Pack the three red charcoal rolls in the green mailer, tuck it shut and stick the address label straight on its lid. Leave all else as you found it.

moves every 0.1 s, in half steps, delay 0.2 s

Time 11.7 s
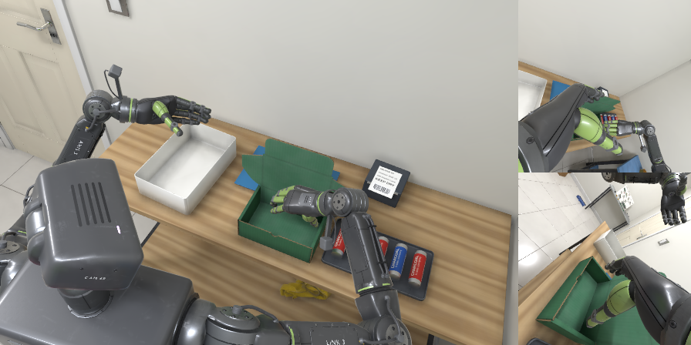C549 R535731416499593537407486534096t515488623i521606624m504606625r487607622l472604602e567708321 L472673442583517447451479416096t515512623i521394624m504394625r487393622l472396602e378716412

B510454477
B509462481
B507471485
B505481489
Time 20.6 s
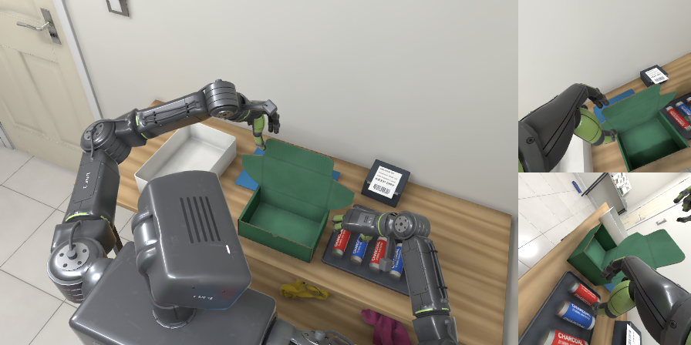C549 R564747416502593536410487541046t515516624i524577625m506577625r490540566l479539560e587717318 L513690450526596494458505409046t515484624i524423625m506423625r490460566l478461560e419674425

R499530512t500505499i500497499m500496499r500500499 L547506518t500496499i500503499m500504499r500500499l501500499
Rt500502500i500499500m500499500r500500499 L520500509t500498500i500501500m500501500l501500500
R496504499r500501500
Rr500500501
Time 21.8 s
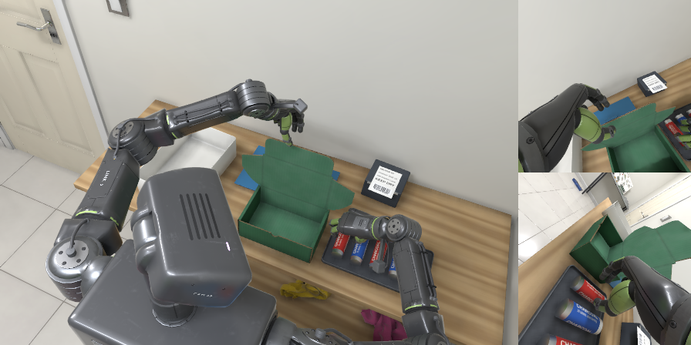C549 R564755419503593537410486541039t515520624i524574625m506574625r490540566l479539560e585719320 L525692454526596495458506409039t515480624i524426625m506426625r490460566l479461559e429673424

R497518503 L498498500
R498536510
R497542512500498500500
R499536514
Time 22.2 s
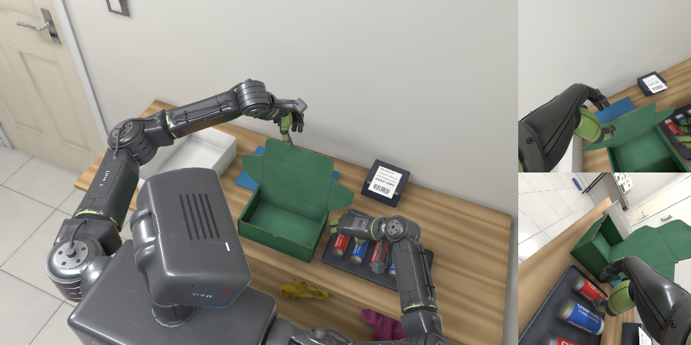C549 R564759420503593537410486541039t515520624i524574625m506574625r490540566l479539560e583720321 L525692454526596495458506409039t515480624i524426625m506426625r490460566l479461559e429673424

R497534514
R497528512
R499516506
hold
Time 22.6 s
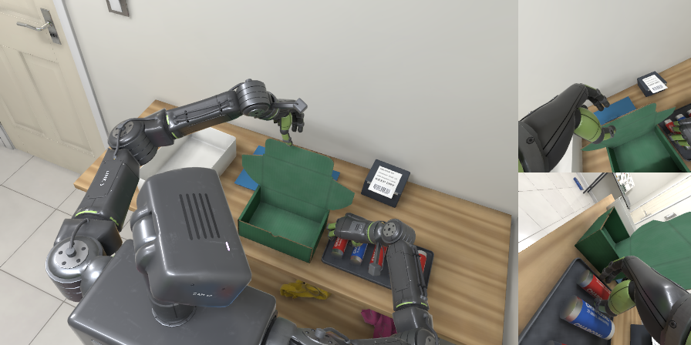C549 R564767424502593537410486540039t515520624i524574625m506574625r490540566l479539560e580723325 L525692454526596495458506409039t515480624i524426625m506426625r490460566l479461559e429673424

R499498498
hold
hold
hold
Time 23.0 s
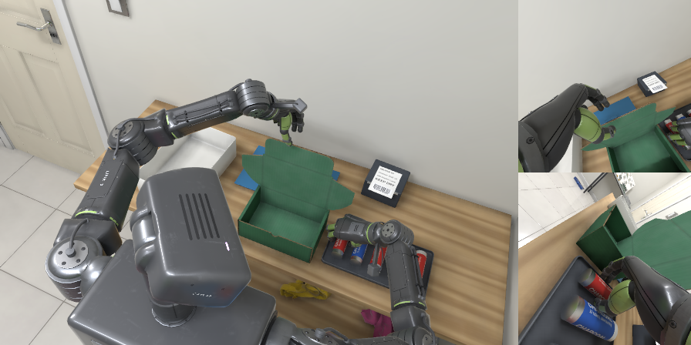C549 R565768424502593537409486540039t515520624i524574625m506574625r490540566l479539560e580723325 L525692454526596495458506409039t515480624i524426625m506426625r490460566l479461559e429673424

Rt500499500
Rt500504500i500496500m500496500
Rt500505500i500495500m500495500
Rt500505500i500495500m500495500
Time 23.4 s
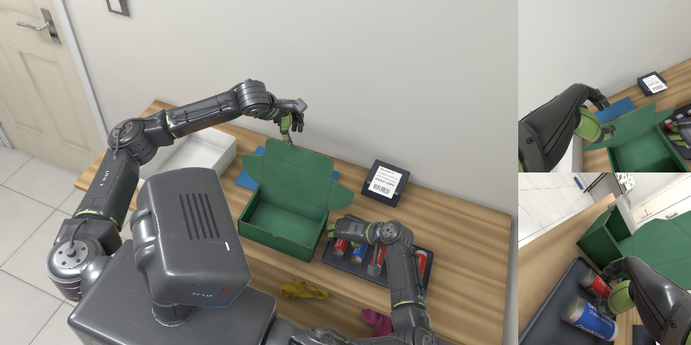C549 R565768424502593537409487540037t515521624i524573625m506573625r490540566l479539560e580723325 L525692454526596495458506409039t515480624i524426625m506426625r490460566l479461559e429673424

Rt500505500m500495500
Rt500502500i500498500m500499500
Rt501507498i499496499m500497499r500500499l500500499
Rt501513497i499493499m500495498r500500497l500500497
Rt501515496i499492498m500493497l501500497
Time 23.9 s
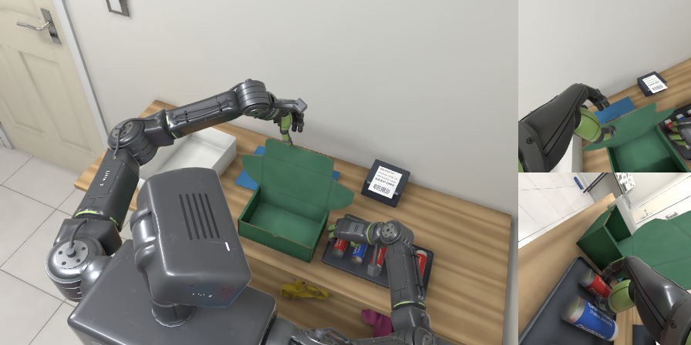C549 R565768424502593537409486540031t515524625i524570626m506569626r490540566l479539559e580723325 L525692454526596495458506409039t515480624i524426625m506426625r490460566l479461559e429673424

Rr500500497
R496478493t501515497i499491498m500493498r500500497l501501497
R496454484
R493430480499500496500r500500497l500500498
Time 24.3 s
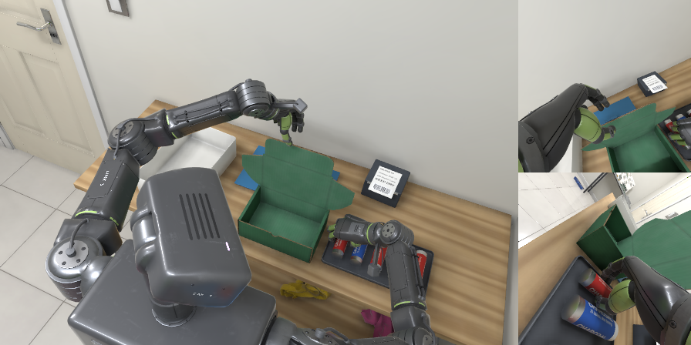C549 R564767423502593536410486540029t515525624i524569626m506568625r490540562l479539556e580723324 L525692454526596495458506409039t515480624i524426625m506426625r490460566l479461559e429673424

R486414480496500493500r500500497l500500498
R472410487495502488500
R458416496493502486500
R435442513493500488500t502515496r500501498l500501499
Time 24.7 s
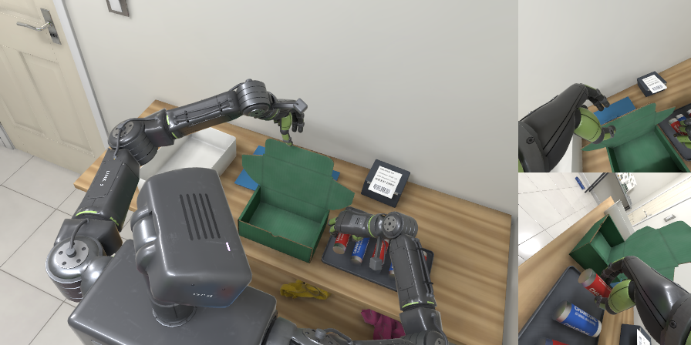C549 R561748419509594534409494541029t515525625i524569626m506568625r491540558l479540553e585717322 L525692454526596495458506409039t515480624i524426625m506426625r490460566l479461559e429673424

R419472529493500488500
R408496539493500488500
R409504542495500488500r499501499l500501499
R421506536496500491500
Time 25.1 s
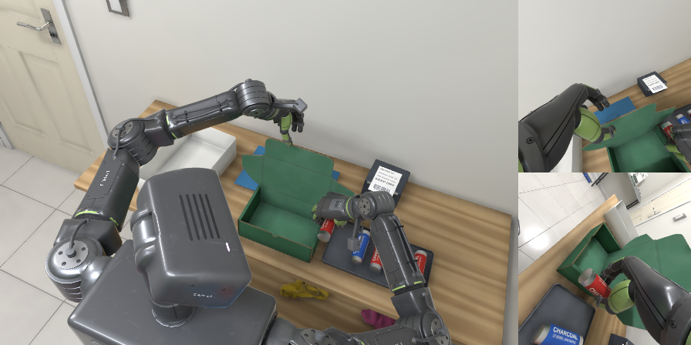C549 R546743425516594529409503541029t515525624i524569626m506568625r491541557l479541552e582715334 L525692454526596495458506409039t515480624i524426625m506426625r490460566l479461559e429673424

R438502528498500491500
R462500513r500502499
R485498502
R499498498500500500500
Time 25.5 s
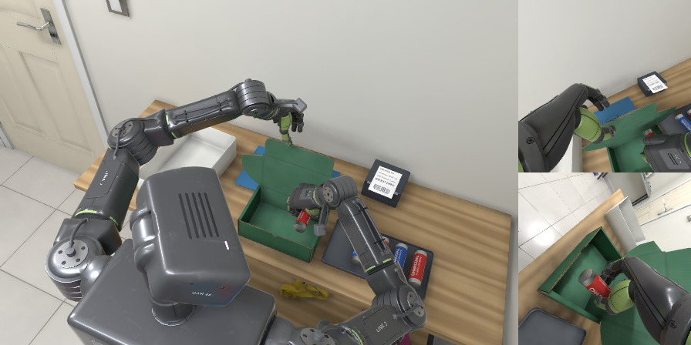C549 R533745431521594526409509541028t515525624i524569626m506568625r490542556l478542551e575716345 L525692454526596495458506409039t515480624i524426625m506426625r490460566l479461559e429673424

hold
hold
R498518501
R495546505
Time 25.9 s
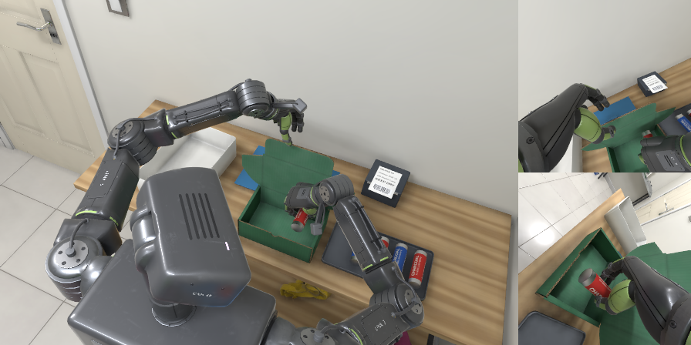C549 R533745431521594526409509541029t515525624i524569626m506568625r490543556l478542551e574716345 L525692454526596495458506409039t515480624i524426625m506426625r490460566l479461559e429673424

R495566505
R497572503
R500566502
R502556500
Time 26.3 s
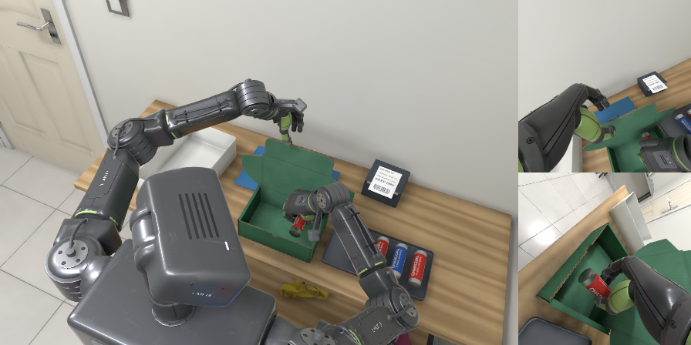C549 R533758433521594526409509541029t515525624i524569626m506568625r490543556l478542551e572720344 L525692454526596495458506409039t515480624i524426625m506426625r490460566l479461559e429673424

R500540498
R499530498
R499516498
hold
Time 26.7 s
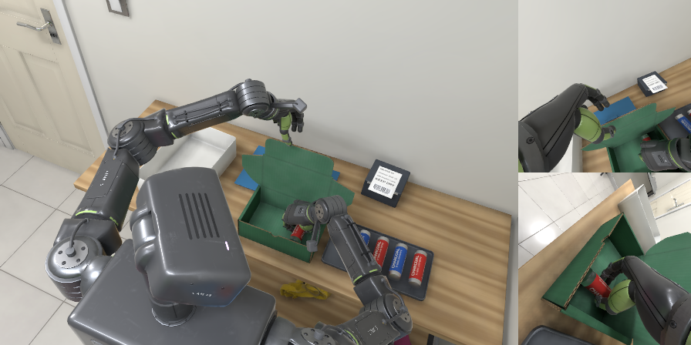C549 R533768433521594526409509542029t515525624i524569626m506568625r490543556l478542551e570724342 L525692454526596495458506409039t515480624i524426625m506426625r490460566l479461559e429673424

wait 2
Rt501509498i500495499m500496499
Rt500502500i500499500m500499500
Rt500498500i500502500m500502500
Rt500497500i500504500m500504500
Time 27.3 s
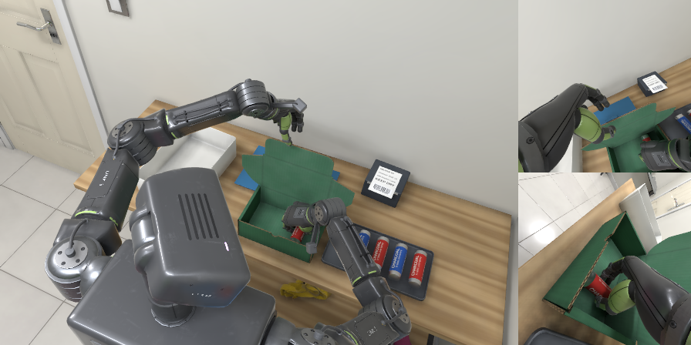C549 R533768433521594527409509542030t515523625i524569626m506568625r490543556l478542551e569724342 L525692454526596495458506409039t515480624i524426625m506426625r490460566l479461559e429673424

Rt500496500i500505500m500505500
hold
hold
hold
R497488497
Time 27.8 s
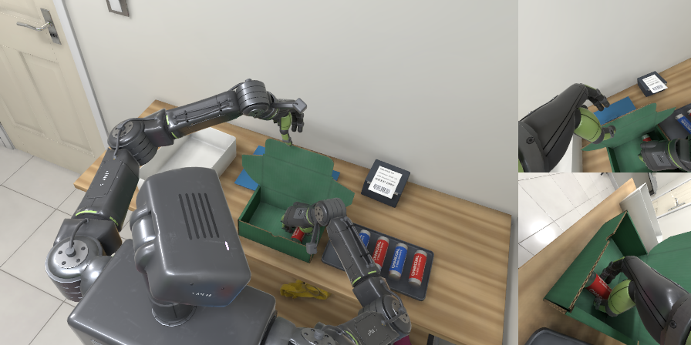C549 R533769433521594526409509542039t515519625i524574626m506574625r490543556l478542551e569724342 L525692454526596495458506409039t515480624i524426625m506426625r490460566l479461559e429673424

R496464493
R494438490e517476504
R494418484r500499502l500499503
R498408481r500498506
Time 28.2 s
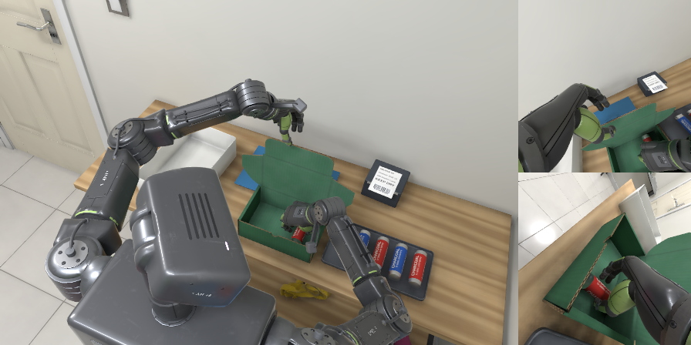C549 R532762432521594527409509541040t515519625i524574626m506574625r490543556l478542551e571722342 L525692454526596495458506409039t515480624i524426625m506426625r490460566l479461559e429673424

R512410476501500502500r500499505l501498506
R536426470503500505500t500501500r500499503
R568458465506500510500i500499500r500498503l500500503
R591488465507500512500r500498503l500500502
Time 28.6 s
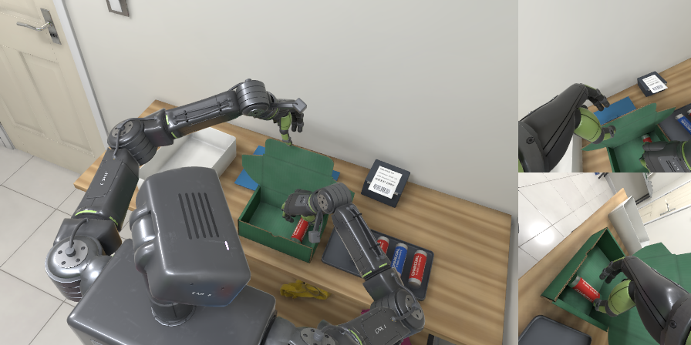C549 R534746428520594528409507541040t515519625i524574626m506574625r490541561l479540556e578716340 L525692454526596495458506409039t515480624i524426625m506426625r490460566l479461559e429673424

R601502465507500514500r500499503l500500502
R601502467507500514500
R599502467507500512500r500501501
R597504466508500510500r500501501
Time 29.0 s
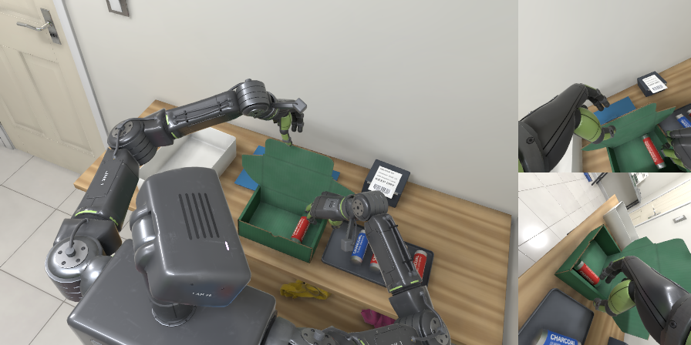C549 R553743420512594533409497541039t515520625i524574626m506574625r490539564l478539559e586714325 L525692454526596495458506409039t515480624i524426625m506426625r490460566l479461559e429673424

R593510465506500510500r500501501
R586520468504500509500
R576534467
R563540470501500502500
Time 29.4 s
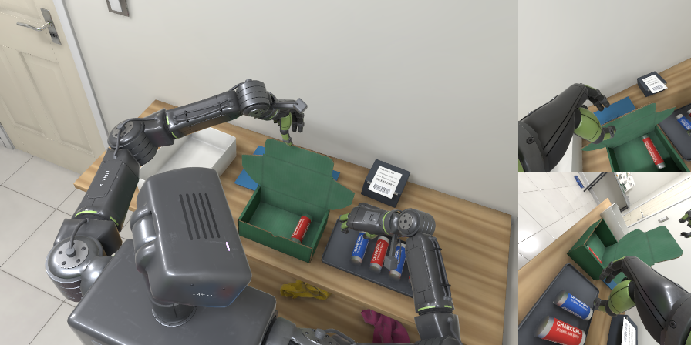C549 R576746413504592538410487541039t515520625i524573626m506574625r490540566l478539559e589713314 L525692454526596495458506409039t515480624i524426625m506426625r490460566l479461559e429673424

R552540474
R536532478
R517516490
hold
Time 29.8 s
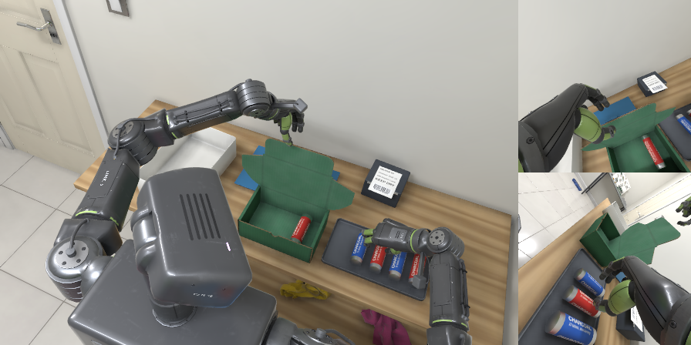C549 R588754407503592539410486541039t515520625i524573626m506574625r490540566l478539559e589714310 L525692454526596495458506409039t515480624i524426625m506426625r490460566l479461559e429673424

R496498499
hold
R500504502
R501522511500496500500
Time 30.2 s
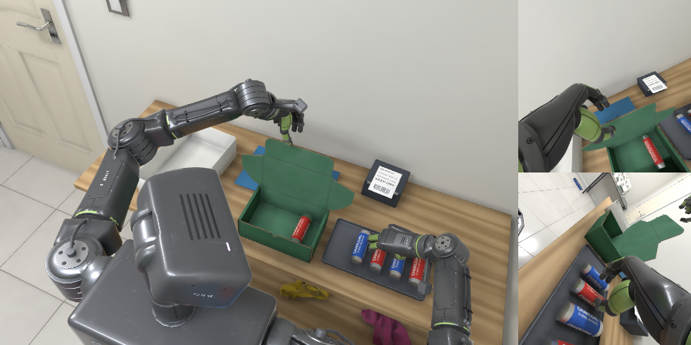C549 R589755407503592538410486541039t515520625i524573626m506574625r490540566l478539559e589715310 L525692454526596495458506409039t515480624i524426625m506426625r490460566l479461559e429673424

R502538519500494500500
R499540520
R498536516500498498500
R499534512
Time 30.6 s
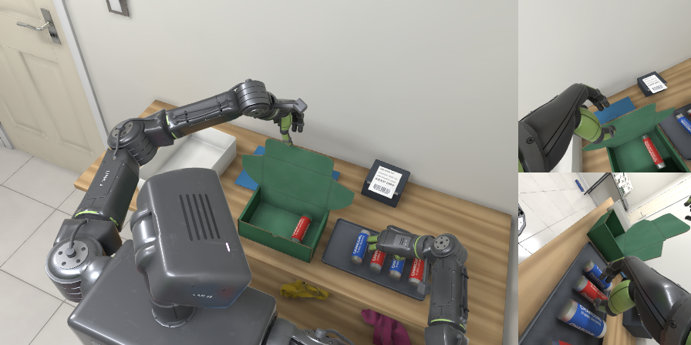C549 R590761410502592538409486539039t515520625i524573626m506574625r490540566l478539559e587717316 L525692454526596495458506409039t515480624i524426625m506426625r490460566l479461559e429673424

R498526510
R497512505
hold
hold
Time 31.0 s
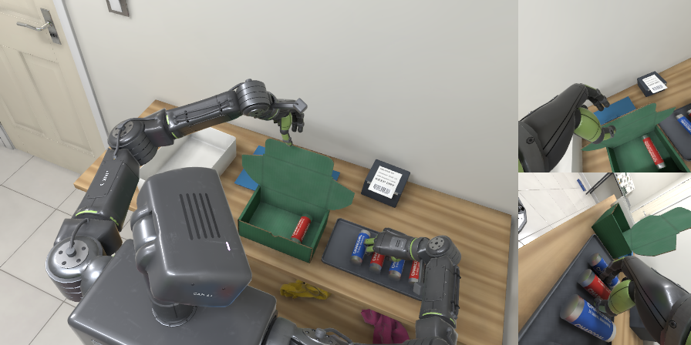C549 R590768413502592538409486538039t515520625i524573626m506574625r490540566l478539559e584719319 L525692454526596495458506409039t515480624i524426625m506426625r490460566l479461559e429673424

Rt500504500i500495500m500496500
Rt500506500i500493500m500495500
Rt500506500i500493500m500495500
Rt500501500i500498500m500495500
